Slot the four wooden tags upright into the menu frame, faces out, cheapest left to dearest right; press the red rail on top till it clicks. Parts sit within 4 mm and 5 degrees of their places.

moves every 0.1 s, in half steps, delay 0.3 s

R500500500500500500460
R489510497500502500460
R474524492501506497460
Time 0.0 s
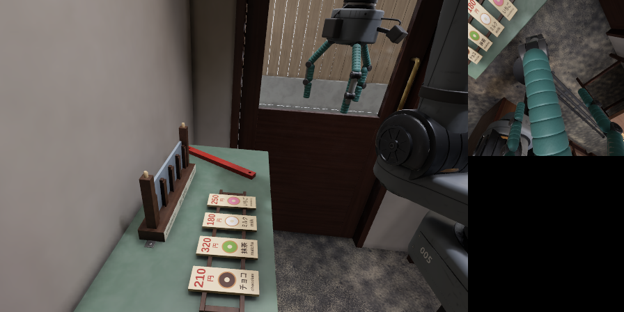C528 R563540398500600499508501600128e575464340

R450546486501510497460
R426568482501514495500
R414580477501518495500
R410582475502520496500
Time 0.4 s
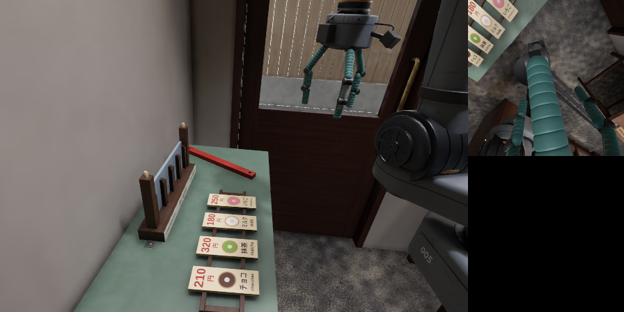C528 R560544397501600499511500599110e573464340

R425568480502516496500
R447548485503510498500
R470526493503506501500
R489510497
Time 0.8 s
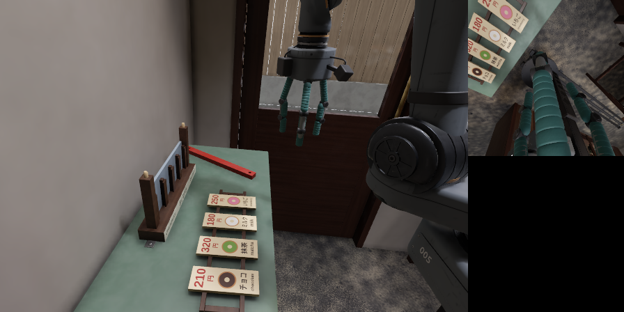C528 R542561392506600499524499597082e563466342

hold
hold
R484514496500504500500
R463534489501508497500
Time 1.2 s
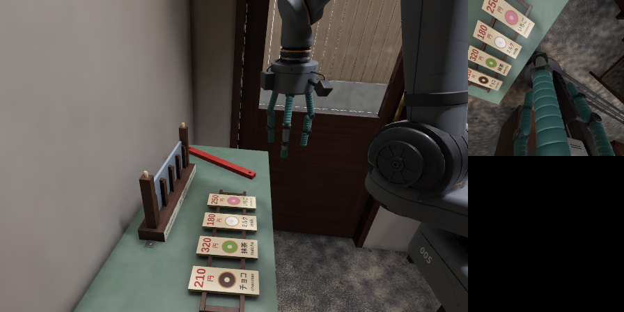C528 R536566390507600500528498596082e558467343

R437558484500512496500
R418574480501516495500
R406586475501518495500
R402590473502520496500
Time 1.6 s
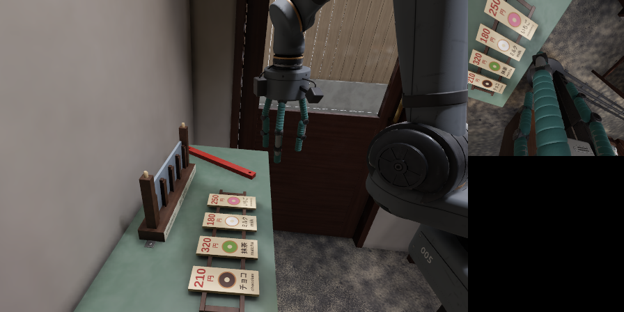C528 R531571389508600500532498595082e555468344

R400592474502520496500
R400592474502520496500
R409592480503516498500
R422592487504510500500
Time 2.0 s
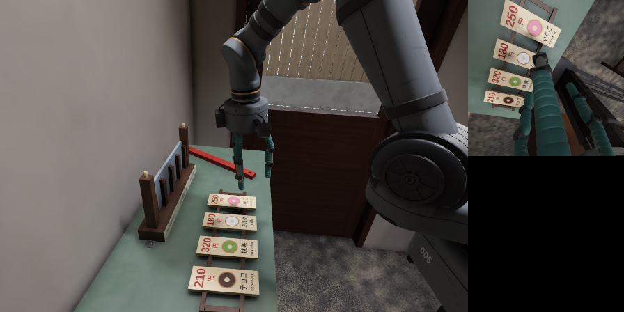C528 R512589384513599499545495589082e537477350

R445574494503506501500
R465552500
R483526503
hold
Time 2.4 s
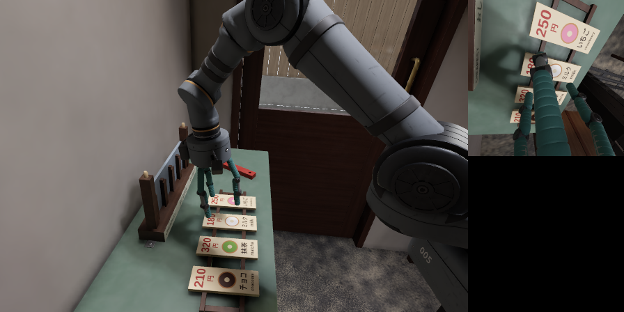C528 R494609380517599499553492584082e518494353

hold
hold
R500514500
R503528501
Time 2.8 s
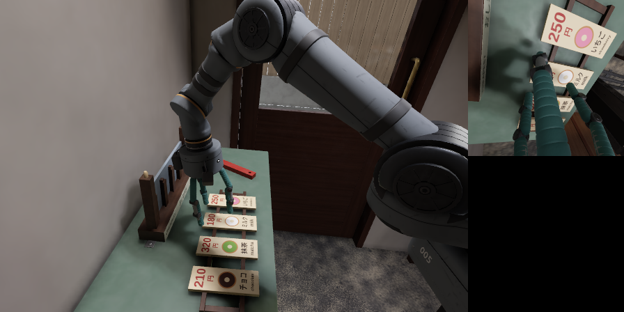C528 R491614380516599499554492584082e513500354

R503532501
R502526499500500500475
R500516500
R500508500
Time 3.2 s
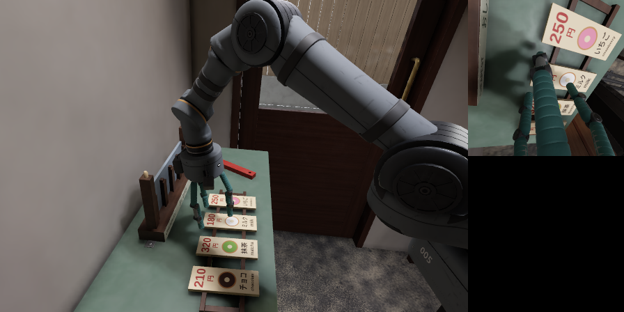C528 R491618380516599499554492584082e513502355

hold
hold
hold
hold
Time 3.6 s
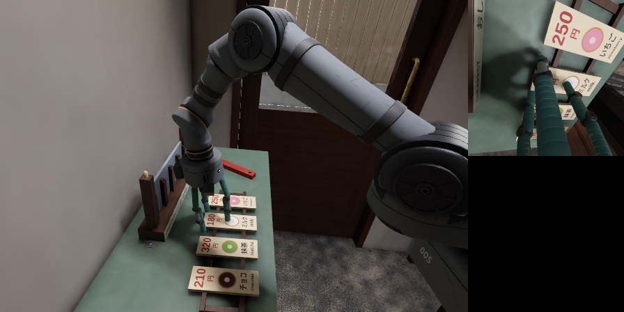C528 R491621380516599499554492584066e512505356

hold
R500500500500500500490
hold
hold
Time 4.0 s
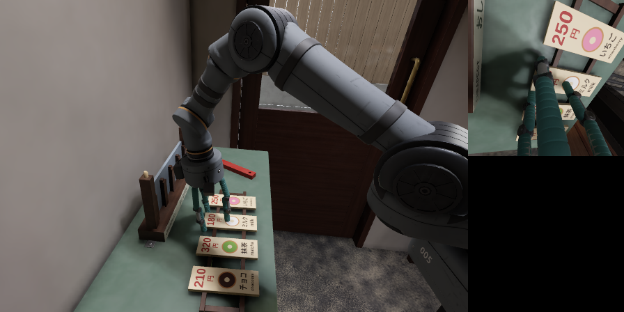C528 R491621380516599499554492584065e512505356

R504480500
R507458500500500504500
R502434499500502519500
R490420499498502536500
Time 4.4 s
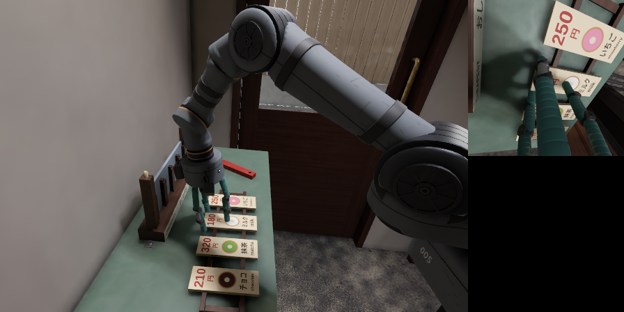C528 R491620380516599499554492584065e512504356

R478424499497502546500
R469436500498504550500
R467444504499506552500e562458486
R469448507499504549500e552476482
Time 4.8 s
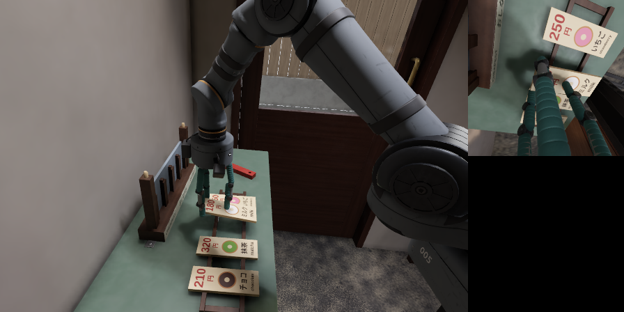C528 R490606380497600500555502583065e521491353

R467446504501504551500e547492477
R467442504502504553500
R465440505501504556500
R466438506501504556500
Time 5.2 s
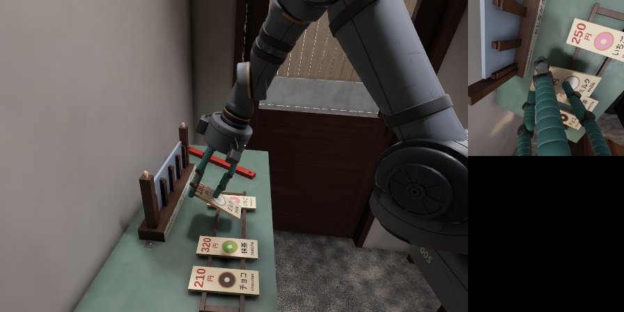C528 R484594380460592500554523581065e534481350

R467438508501504556500
R467438508504504556500
R466440506503504555500
R465442505502504553500
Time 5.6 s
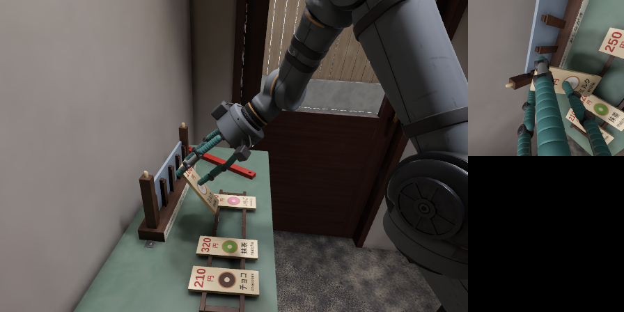C528 R476581381427569502543543579065e543482346

R461450505501504548500
R458462504500502542500
R457476503499502533500
R462486502501502525500
